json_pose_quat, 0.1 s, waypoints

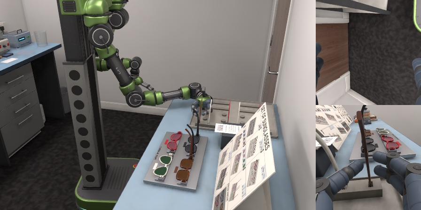R 572 -332 971, -23 -97 -8, -97 23 1, 14, tips 0 -16 145, 12 15 147, -12 15 147. L 234 193 821, 51 -16 -84, -82 20 -53, 126, tips 0 75 145, 12 -74 147, -12 -74 147. Base. Camera 461 -1624 1652, -7 89 -44, 100 7 -2
{"right": {"position": [0.572, -0.332, 0.971], "rotation": [0.536, 0.455, -0.575, 0.419], "gripper": 0.014, "thumb": [0.000, -0.016, 0.145], "index": [0.012, 0.015, 0.147], "middle": [-0.012, 0.015, 0.147]}, "left": {"position": [0.234, 0.193, 0.821], "rotation": [0.157, -0.590, 0.758, -0.230], "gripper": 0.126, "thumb": [0.000, 0.075, 0.145], "index": [0.012, -0.074, 0.147], "middle": [-0.012, -0.074, 0.147]}, "base": [0.000, 0.000, 0.000]}

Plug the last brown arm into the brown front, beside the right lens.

{"right": {"position": [0.573, -0.332, 0.971]}, "left": {"position": [0.234, 0.192, 0.821], "rotation": [0.158, -0.591, 0.758, -0.228]}, "base": [0.000, 0.000, -0.001]}
